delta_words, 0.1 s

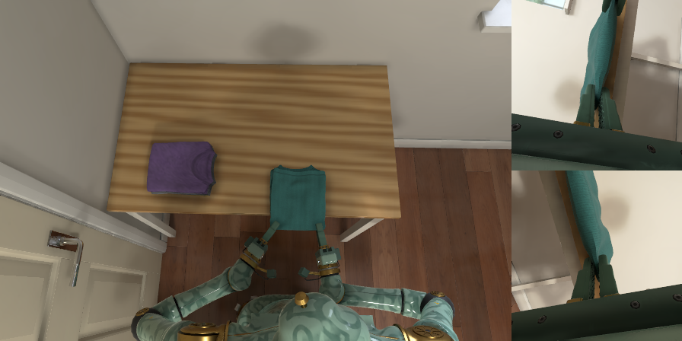R 175 1209 200, -17 1 99, 0 -100 1, 8. L 33 1209 206, 60 1 80, -1 100 0, 7. Base. Camera 2015, -3 95 31, 100 3 0

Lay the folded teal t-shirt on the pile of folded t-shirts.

R up 3 away 2 tipnear 2 close 2 L left 1 up 3 away 1 tipnear 1 close 2 B500500500
